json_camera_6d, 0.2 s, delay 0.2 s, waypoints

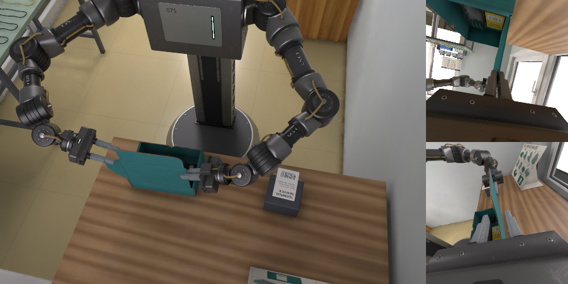R -320 41 1147, 94 31 16, -20 84 -50, 34. L -92 107 1180, -90 4 43, -20 84 -50, 5. Base. Camera 1239, -5 -52 -85
{"right": {"position": [-0.320, 0.041, 1.147], "rotation": [0.290, -0.440, -0.850, -0.196, 0.842, -0.503], "gripper": 0.034}, "left": {"position": [-0.092, 0.107, 1.180], "rotation": [0.380, 0.541, 0.751, -0.199, 0.840, -0.505], "gripper": 0.005}, "base": [0.000, 0.000, 0.000]}

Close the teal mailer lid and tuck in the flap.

{"right": {"position": [-0.355, 0.096, 1.168], "rotation": [0.289, -0.442, -0.849, -0.202, 0.839, -0.506], "gripper": 0.046}, "left": {"position": [-0.092, 0.107, 1.180], "rotation": [0.381, 0.539, 0.751, -0.198, 0.841, -0.503], "gripper": 0.001}, "base": [-0.001, 0.000, 0.000]}
